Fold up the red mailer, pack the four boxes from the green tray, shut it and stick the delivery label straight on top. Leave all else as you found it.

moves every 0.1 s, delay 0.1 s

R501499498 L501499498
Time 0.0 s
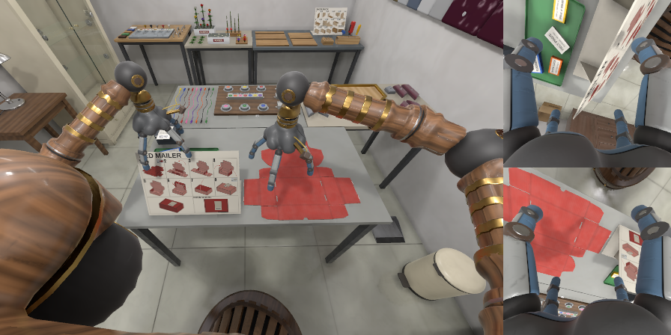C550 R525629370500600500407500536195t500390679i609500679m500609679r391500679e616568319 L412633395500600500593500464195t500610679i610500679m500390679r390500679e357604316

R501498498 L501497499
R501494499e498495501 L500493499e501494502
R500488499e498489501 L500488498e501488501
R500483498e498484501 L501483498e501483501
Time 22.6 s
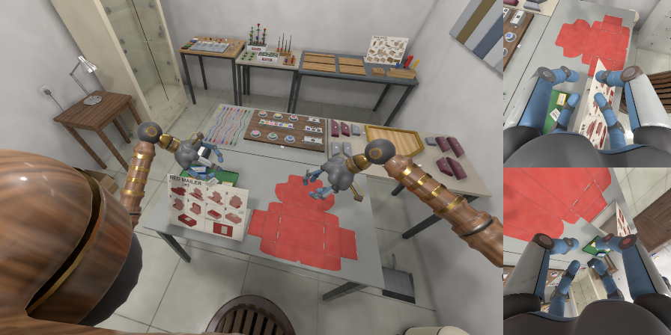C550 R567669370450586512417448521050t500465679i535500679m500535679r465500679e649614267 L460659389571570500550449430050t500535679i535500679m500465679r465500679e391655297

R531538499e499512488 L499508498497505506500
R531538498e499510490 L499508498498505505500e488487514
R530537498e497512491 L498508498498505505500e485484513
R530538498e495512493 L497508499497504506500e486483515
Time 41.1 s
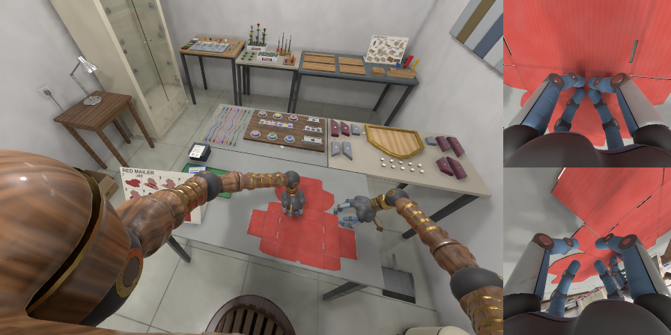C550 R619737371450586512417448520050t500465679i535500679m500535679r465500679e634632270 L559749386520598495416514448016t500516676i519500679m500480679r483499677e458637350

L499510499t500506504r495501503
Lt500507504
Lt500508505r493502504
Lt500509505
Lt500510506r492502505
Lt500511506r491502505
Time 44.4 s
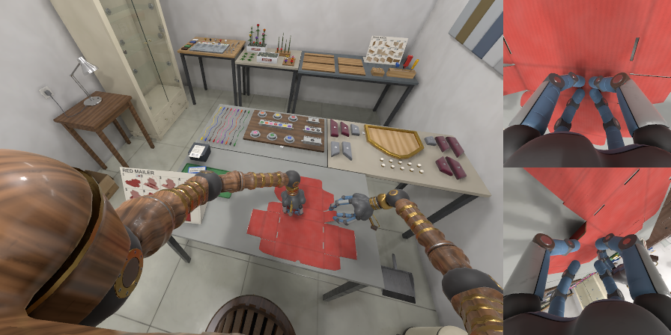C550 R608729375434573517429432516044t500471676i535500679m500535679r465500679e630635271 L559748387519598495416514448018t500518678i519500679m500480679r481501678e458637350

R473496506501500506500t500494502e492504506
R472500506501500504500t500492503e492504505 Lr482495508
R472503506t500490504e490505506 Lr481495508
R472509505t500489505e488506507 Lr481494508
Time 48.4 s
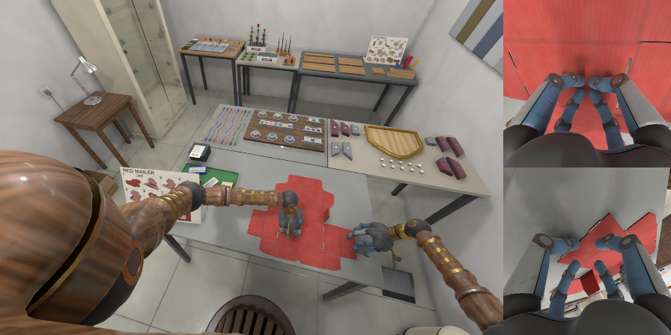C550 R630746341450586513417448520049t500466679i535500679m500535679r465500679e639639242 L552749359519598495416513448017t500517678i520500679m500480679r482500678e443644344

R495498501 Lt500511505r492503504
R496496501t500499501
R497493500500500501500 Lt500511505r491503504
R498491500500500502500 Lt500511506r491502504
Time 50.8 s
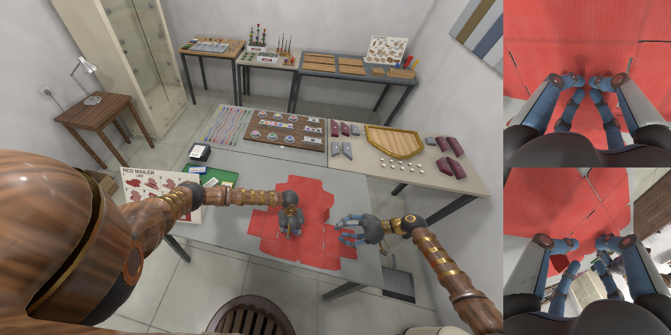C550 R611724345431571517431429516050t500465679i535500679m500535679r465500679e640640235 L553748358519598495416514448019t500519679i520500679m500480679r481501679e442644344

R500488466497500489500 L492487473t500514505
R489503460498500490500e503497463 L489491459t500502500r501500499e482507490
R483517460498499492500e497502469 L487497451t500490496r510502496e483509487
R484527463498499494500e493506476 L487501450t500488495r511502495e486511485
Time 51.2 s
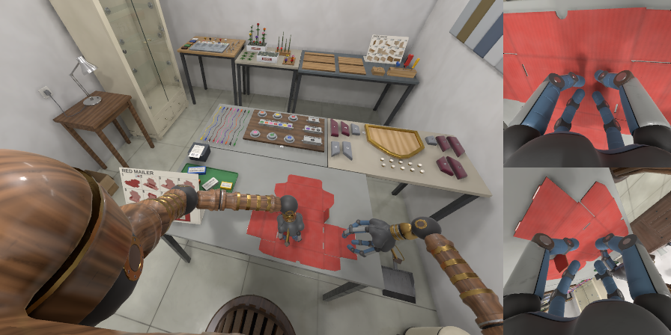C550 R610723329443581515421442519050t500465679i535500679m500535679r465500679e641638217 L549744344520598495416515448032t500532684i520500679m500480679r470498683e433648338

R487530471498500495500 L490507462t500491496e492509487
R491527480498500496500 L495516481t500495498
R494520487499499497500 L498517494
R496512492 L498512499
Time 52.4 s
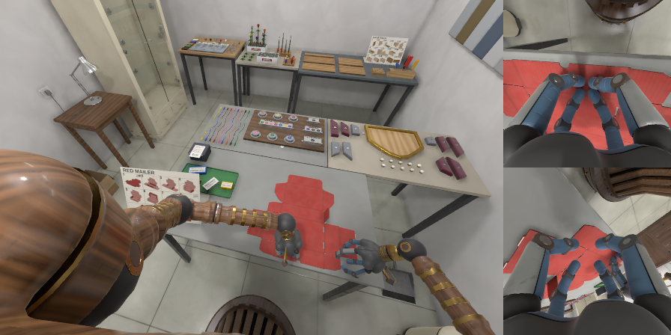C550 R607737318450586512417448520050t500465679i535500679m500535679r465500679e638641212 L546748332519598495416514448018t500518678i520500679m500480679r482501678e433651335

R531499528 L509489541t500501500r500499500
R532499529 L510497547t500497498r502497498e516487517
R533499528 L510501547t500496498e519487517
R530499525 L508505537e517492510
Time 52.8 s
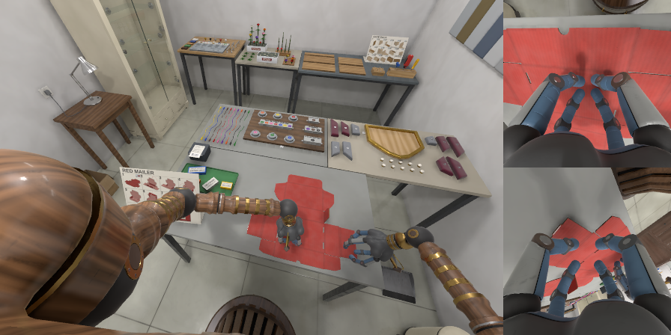C550 R622737331449585512417448519050t500465679i535500679m500535679r465500679e641638229 L550745350520598495416514448022t500522680i520500679m500480679r480501679e438645342

R522499519 L503513518e513499502
R514498512 L500515505
R508498506 L499510500
R503500503 L499510500
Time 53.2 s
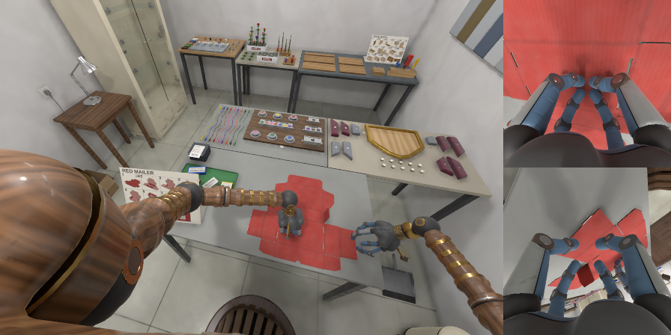C550 R632737339449585512417448519050t500465679i535500679m500535679r465500679e642636238 L552749358520598494416514448018t500518678i520500679m500480679r481499678e442645343

Lt500503502r499501501
Lt500504502r498502502
Lt500505503
Lt500506503
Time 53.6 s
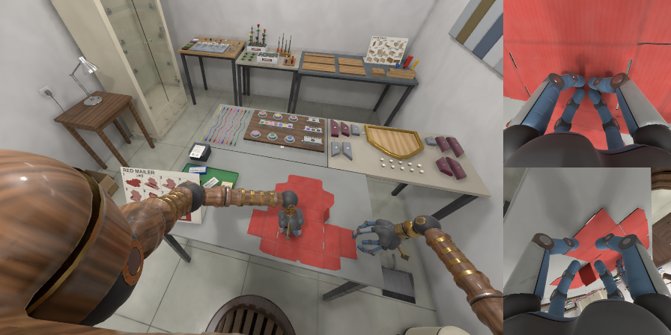C550 R633737340450586512417448520050t500465679i535500679m500535679r465500679e643636239 L553749358519598495416514448017t500516677i520500679m500480679r483499677e443645344

R498507500 L499509500t500507504r496502503
R497522501 Lr495501503
R495525502e491506515 Lt500507504r495501503
R494514502 Lt500508504r494501503
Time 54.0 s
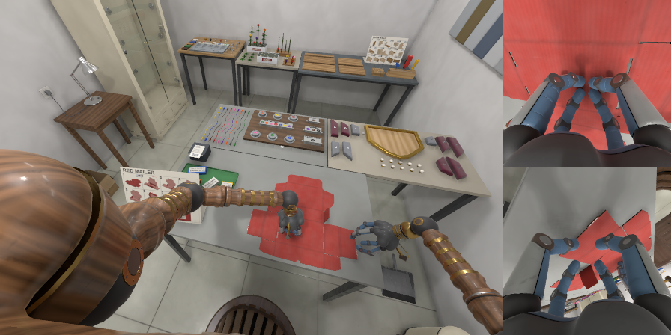C550 R632744341449585512417448520050t500465679i535500679m500535679r465500679e640638243 L553749359519598495416514448017t500517677i520500679m500480679r483500678e442645344

R495504501 Lt500508505r494501504
R494500501 Lt500509505r493501504
R494500501t500499501
R494500501 Lt500510505r492501504
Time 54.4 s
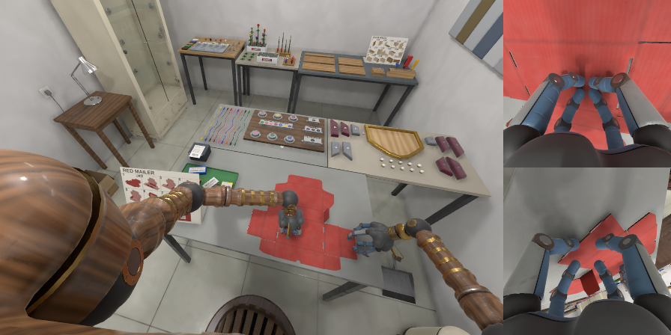C550 R630746341450586512417448519049t500466678i535500679m500535679r465500679e639639243 L553749359519598495416514448018t500517678i520500679m500480679r483500678e443645344

R495498501
R496496500 Lt500511505r491501504
R497493500 Lt500511506
R498491500500500502500 Lr490500505
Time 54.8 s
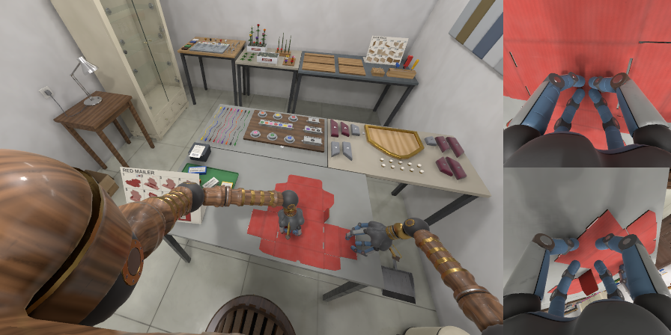C550 R628745341450586512417448520050t500465679i535500679m500535679r465500679e639639242 L553749359519598494416514448018t500518678i520500679m500480679r483501678e443645344

R498490500501500504500 Lt500512506
R498489501502500506500 Lr489500505
R497488501501500507500t500502499 Lt500513506
R496487501501500507500 Lr488500505
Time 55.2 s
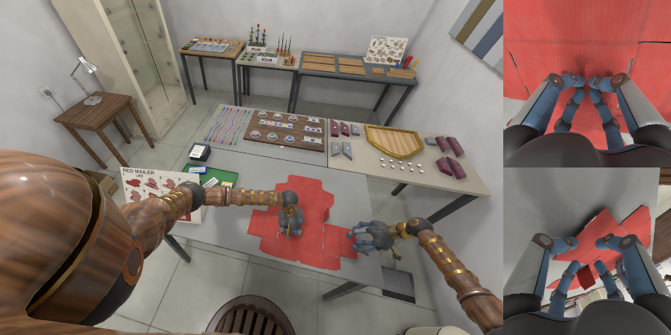C550 R628740342444582514420443519051t500464680i535500679m500535679r465500679e639639241 L553749359519598494416514448018t500518678i520500679m500480679r482501678e442645344

R495486501502500507500 Lt500514506
R493485502502500506500 Lr487499505
R490486502501500505500e502498501
R488486502501500505500 Lt500514507r487499505
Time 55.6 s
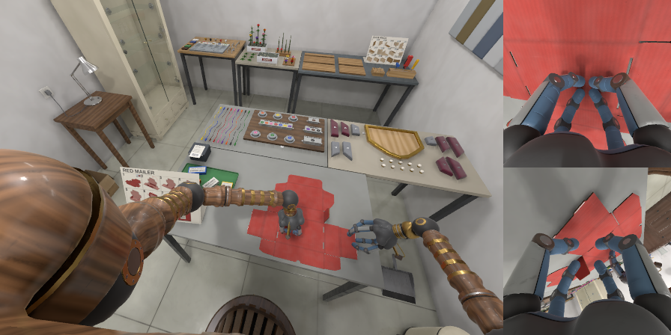C550 R625734342437576516426435517050t500465679i535500679m500535679r465500679e640639240 L553749359519598494416514448018t500518678i520500679m500480679r482501678e442645344

R486487503501500506500 Lt500515507r487499505
R483490504501500507500 L498511499r487499505
R481492504502500506500 Lr487499505
R480494504501500504500 Lt500516506
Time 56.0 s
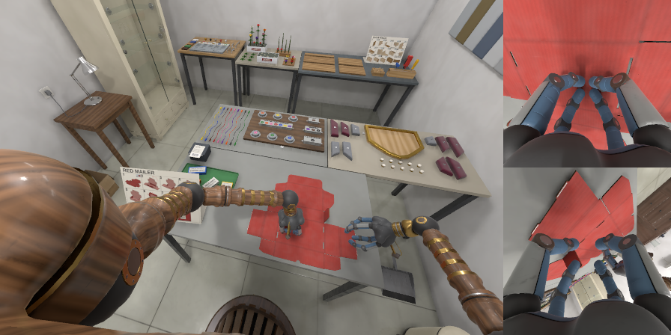C550 R618729344431570517432428516050t500465679i535500679m500535679r465500679e638641240 L553748359519598495416514448018t500518678i520500679m500480679r481500678e442645344

R480497505
R480500505500500501500 Lr487498505
R481503504501500501500e497503503
R483506503e496503504 Lt500515507r487498506
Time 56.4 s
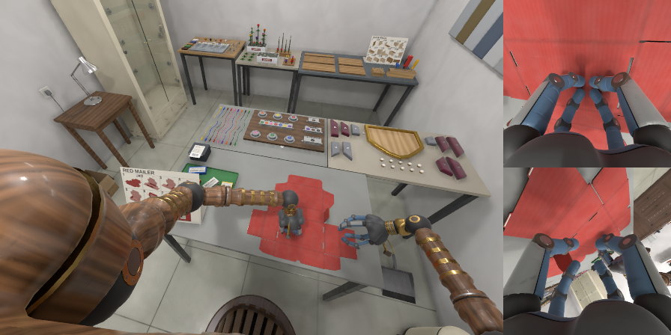C550 R611728346429568517434427516050t500465679i535500679m500535679r465500679e636643240 L553749359519598495416514448019t500519678i520500679m500480679r480501678e443645344

R495497501500500499500e501499501
R512481497499500496500 Lr487497506
R520473488498500493500 L497504494
R512476476497500490500 L495491486r487497506
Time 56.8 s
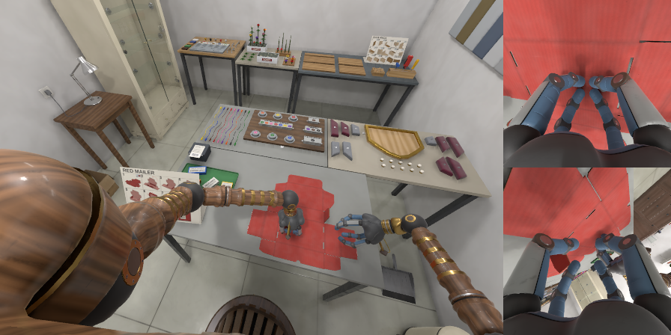C550 R611724345431571517431429516050t500465679i535500679m500535679r465500679e640640235 L553748358519598495416514448019t500519678i520500679m500480679r480500679e442645343

R500488466497500489500e511491464 L491486472
R489502460498499491500e503497463 L488491458t500501501r501501500
R483516459498499492500e496504468 L487497450t500490496r509502496e484510486
R483527463498500493500e492507475 L487501449t500488495r511502495e487510486
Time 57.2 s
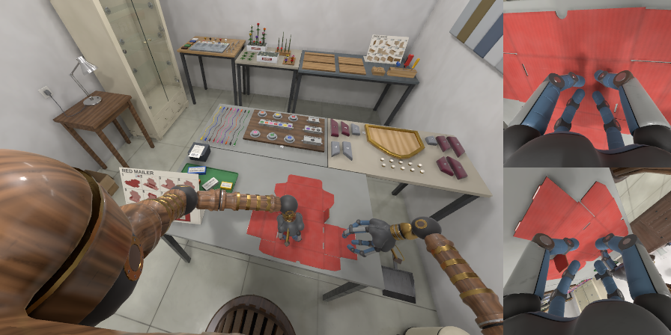C550 R610722329443581515421441519050t500465679i535500679m500535679r465500679e641639216 L549744344520598495416515448031t500531684i520500679m500480679r470499683e433648338

R487530472498500495500 L490508462t500491496e493508488
R491527480498499496500 L495516481t500496498
R495521487 L498517495
R497512492 L499512499
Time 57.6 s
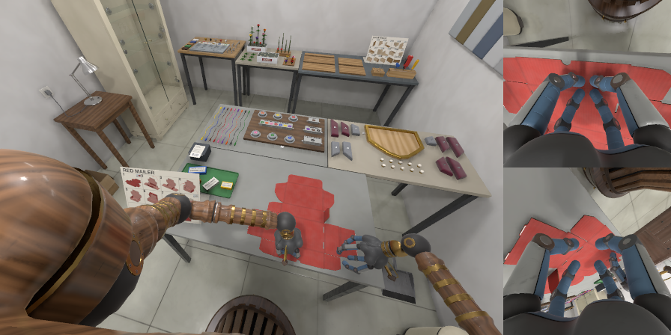C550 R606735319449585512417448520050t500465679i535500679m500535679r465500679e638641211 L546748332520598495416515448018t500518678i520500679m500480679r480500678e432651335

R498505496500500499500 L499510499
R498502499 Lt500504502
L500509500t500505503r498502502
Lt500506504r497503503
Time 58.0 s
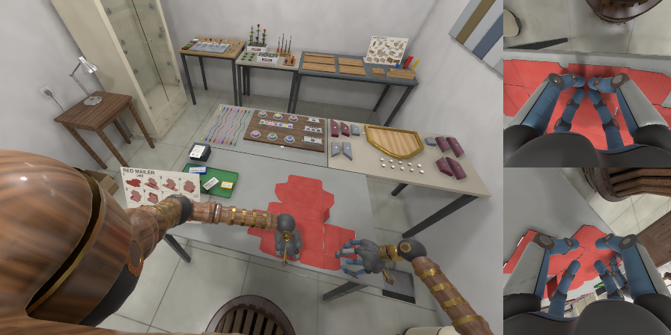C550 R606737317450586513417448520050t500465679i535500679m500535679r465500679e638642211 L546749331519598495416514448016t500516676i520500679m500480679r482498677e432651335

Lt500507504r496503503
R498507500 Lt500507504
R496522500 Lt500508504r495503503
R494525500 Lt500508505r494504504
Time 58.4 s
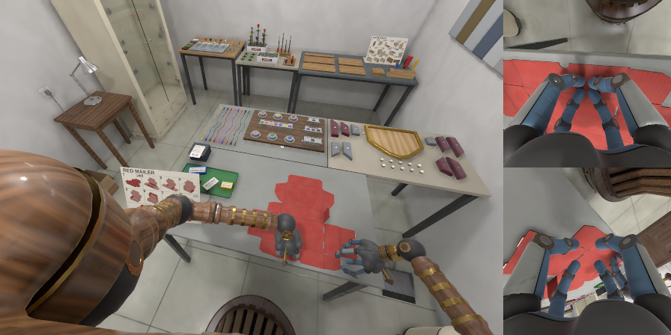C550 R606740318450586512417448520050t500465679i535500679m500535679r465500679e636644212 L546749332519598495416514448017t500517677i520500679m500480679r483499677e432651335

R494514500 Lt500509505
R494504501 Lt500509505r493504504
R494500501 Lt500510505
R494500501 Lr492504504
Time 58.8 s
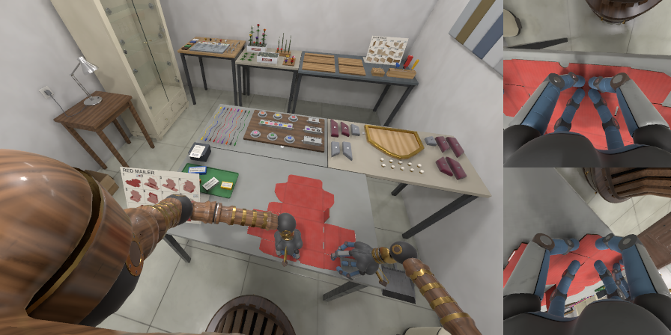C550 R603746318450586512417448520049t500466678i535500679m500535679r465500679e634646213 L546749331519598495416514448017t500517677i520500679m500480679r483499678e432651335

R495500501t500499501 Lt500511506
R496498501 Lr491504504
R496496501t500498501 Lt500512506
R497493500500500501500 Lr490504504
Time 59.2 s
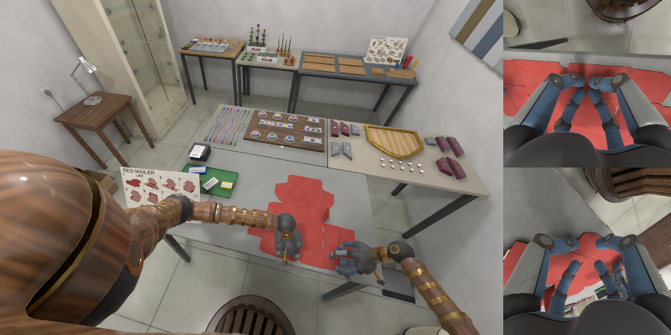C550 R602746318450586512416449520050t500465679i535500679m500535679r465500679e634646213 L546749332519598495416514448018t500517678i520500679m500480679r483500678e432651335

R498490500501500503500
R498488500501500505500t500502499 Lt500513506r489504504
R498486500502500507500 Lr489503505
R496484501502500509500t500504498 Lt500514507r489503505
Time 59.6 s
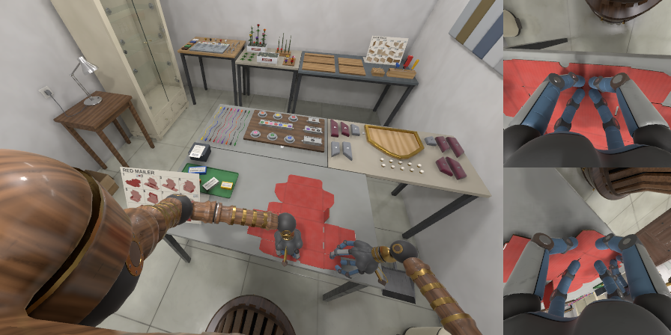C550 R601742318447584513418445519053t500462680i535500679m500535679r465500679e634645212 L546749332519598495416514448018t500518678i520500679m500480679r482500678e432651335

R492482502502500509500
R488482503502500508500t500505498 Lt500515507r488502505
R483483503502499507500t500506498
R479485505502499508500
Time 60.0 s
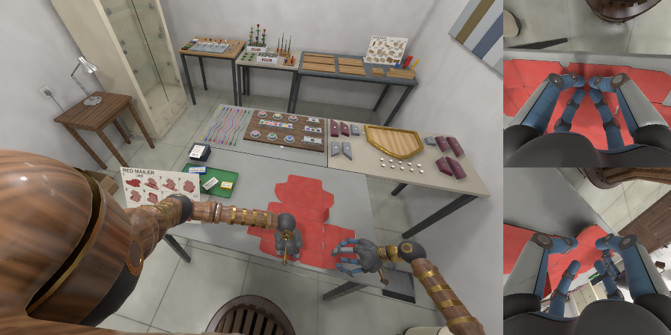C550 R599734319438577516425436518052t500463679i535500679m500535679r465500679e633646210 L546748332519598495416514448018t500518678i520500679m500480679r481501678e432651336

R476489505502500508500 Lt500515507
R475493506502500507500t500498502e493507503 Lt500516507r488501505
R473496506501500506500t500495503e494506505
R472499506501500504500t500493504
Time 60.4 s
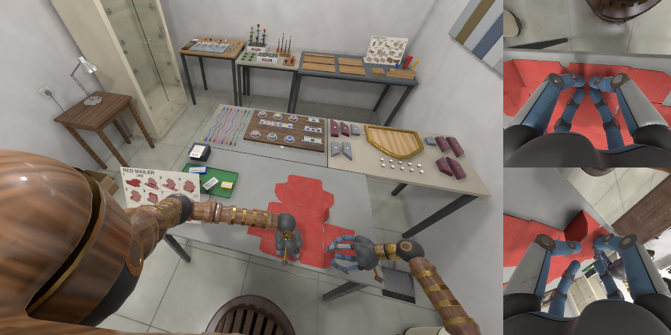C550 R590727322430570517432428516042t500473675i535500679m500535679r465500679e631648211 L546748332519598495416514448018t500518678i520500679m500480679r481501678e433651336

R472503506t500491505 Lr488500505
R473509506t500489505
R474515506499500499500t500488505 Lt500517506r487500505
R477519505499500496500t500486505
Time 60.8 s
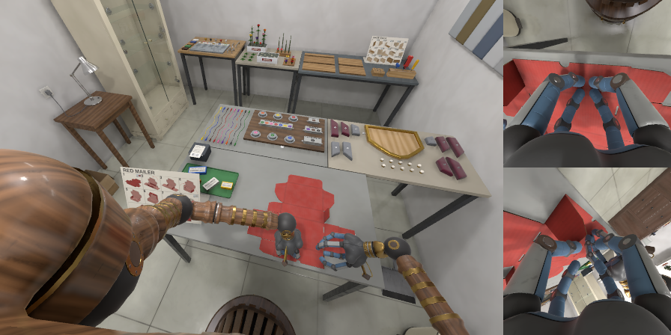C550 R579728324428568518434426515042t500473676i535500679m500535679r465500679e628651212 L546748332519598495416514448018t500518678i520500679m500480679r481501678e433651335

R479521504499500495500t500492502 Lr487500506
R483521503499500495500t500496501 Lt500516507r487499506
R486520502499500495500t500499500 Lr487498506
R490515502t500501500
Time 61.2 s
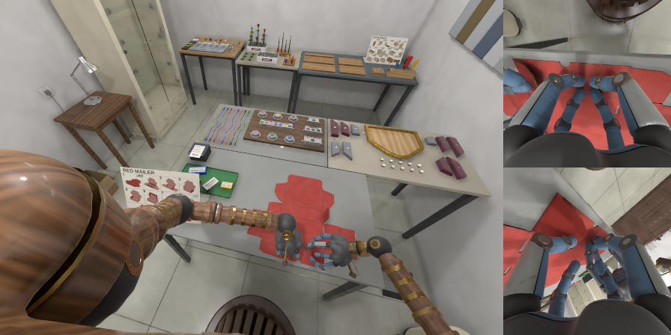C550 R570739326433573516429431517056t500459681i535500679m500535679r465500679e624654217 L546749332519598495416514448019t500519678i520500679m500480679r481502678e433651335

R494509501500500498500t500502499
R504496499500500500500t500501500 Lr486497507
R514477496501500504500 Lt500515507
R527463493501500505500
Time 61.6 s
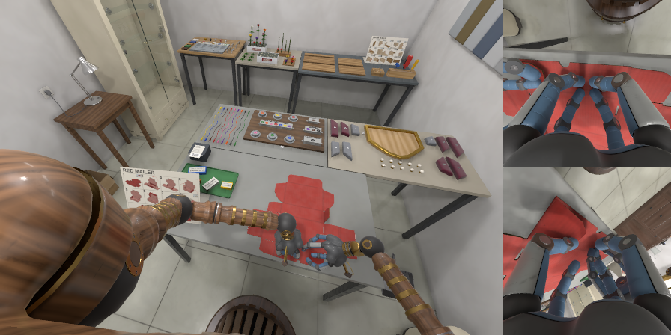C550 R570739326434574516428432517052t500463680i535500679m500535679r465500679e625653215 L547749332520598495416514448019t500519678i520500679m500480679r481502678e433651335

R535461491501500503500t500501500 Lr485496507
R540469493t500502499
R545480498499500499500 Lr485495507
R547493506499500496500e520484512 L500504504
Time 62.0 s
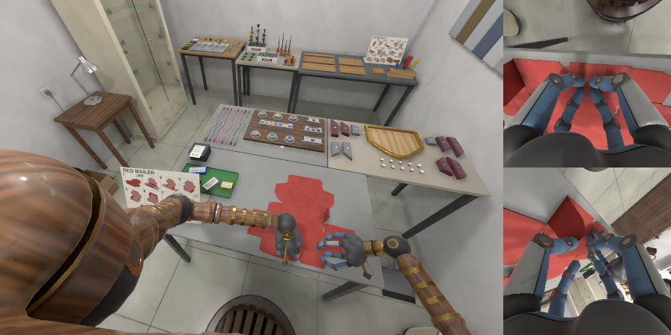C550 R586725323432571517431430517051t500464679i535500679m500535679r465500679e633647211 L546748332520598495416514448019t500519678i520500679m500480679r481502678e432651335

R546506515499499494500 L502491512t500515507
R546514519498500493500 L504487526t500512505r486496505
R544516520498500493500 L508491540t500499500r499500500
R545515519499500492500 L510497547t500489496r510502495e516488516
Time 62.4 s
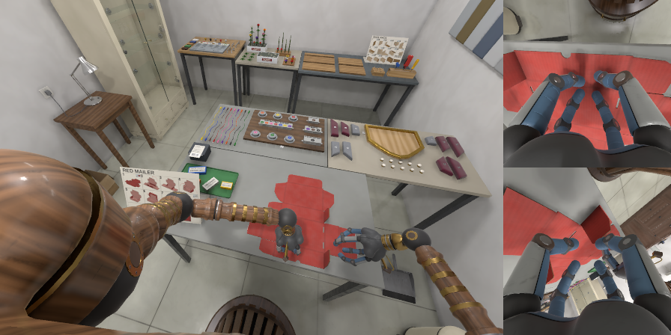C550 R607728329438577515425436518050t500465679i535500679m500535679r465500679e639641222 L548745339520598495416514448033t500533685i520500679m500480679r467497685e434648338

R545515519499501491500 L510501547t500488495r512503495e519487517
R541514517499501492500 L507506537t500492496r509502496
R534512514499500493500 L503514518
R523508510499500495500 L500515505
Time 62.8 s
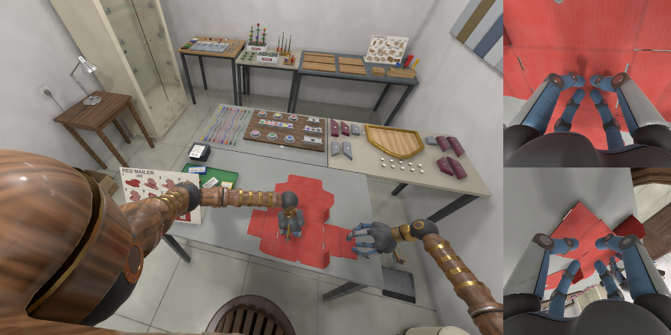C550 R626735337446583513419445519050t500465679i535500679m500535679r465500679e642637234 L552747357520598494416514448020t500520679i520500679m500480679r479500680e441645342

R513504505500501496500 L499510500
R506503502 L499510500
L499510499t500503502
Lt500505503r497501502
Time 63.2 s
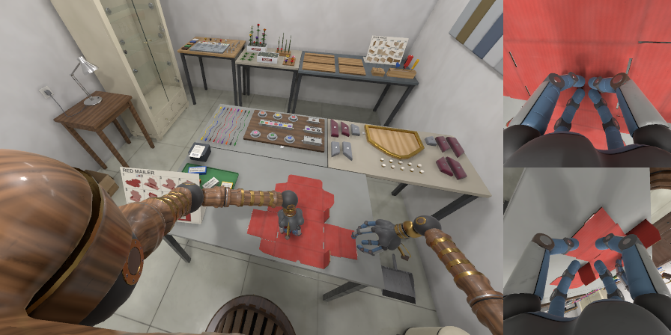C550 R633737340450586513417448520050t500465679i535500679m500535679r465500679e642636239 L553749359520598495416514448017t500516677i520500679m500480679r483499677e442645343

Lr496502502
Lt500506504r496502503
Lt500507504r495502503
R499501500 Lt500508504r495503503
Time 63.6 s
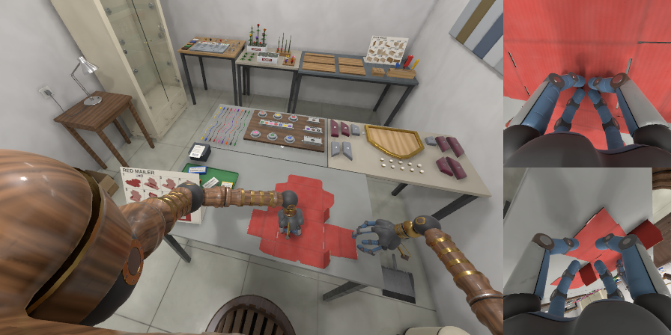C550 R633737340450586513417448520050t500465679i535500679m500535679r465500679e642636238 L552749359519598495416514448017t500516677i520500679m500480679r483499677e442645343

R497514501e497501511 Lt500508505r494503504
R495527501 Lt500509505
R494521501 Lt500509505r493503504
R495509501 L499510499t500510505
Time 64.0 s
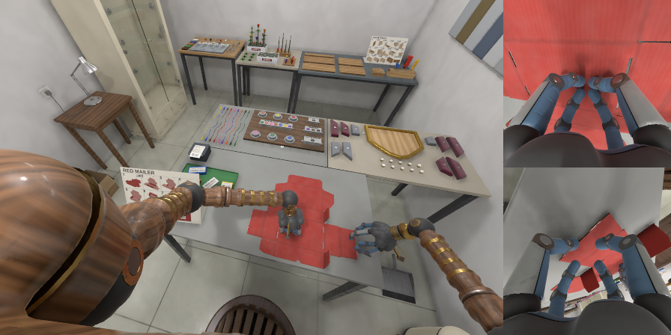C550 R631745340450585512417448520050t500465679i535500679m500535679r465500679e640638242 L552749359519598495416514448017t500517677i520500679m500480679r483500678e442645343

Lr492503504
R498500500 Lt500511505r491502504
Lt500511506
Lr490502504
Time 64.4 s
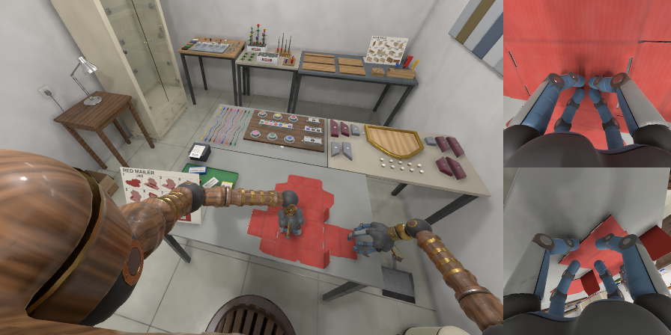C550 R631746341450586513417449520049t500466678i535500679m500535679r465500679e639639243 L553749359519598495416514448018t500518678i520500679m500480679r483500678e442645344

Lt500512506
R496500501t500498501 Lr490502504
R494500501 Lt500513506r490502504
R494500501 Lr489502505
R495500501 Lt500514506
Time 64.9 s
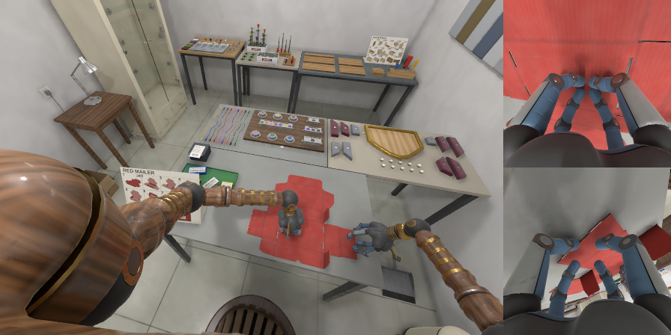C550 R630746341450586513416449520049t500466679i535500679m500535679r465500679e639639242 L553749359519598495416514448018t500518678i520500679m500480679r482500678e443645344

hold
R497500500t500498501
Lt500514507r488501505
Rt500498501 Lt500515507
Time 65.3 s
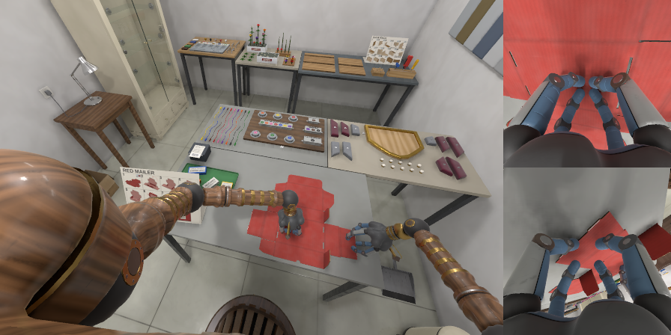C550 R629746341450586513416449520050t500466679i535500679m500535679r465500679e639639242 L553749359519598495416514448018t500518678i520500679m500480679r482501678e442645344

hold
R496500500 Lr488500505
R495500501 Lt500516507
R495498501
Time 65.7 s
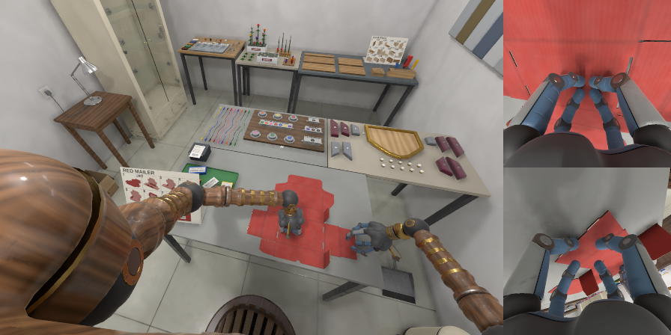C550 R628746341450586513416449520050t500465679i535500679m500535679r465500679e639639242 L553749359519598495416514448019t500518678i520500679m500480679r481501678e442645344

R495496501
R496494500500499502500 Lr487499506
R497491500500499503500
R497490500501500505500t500503499
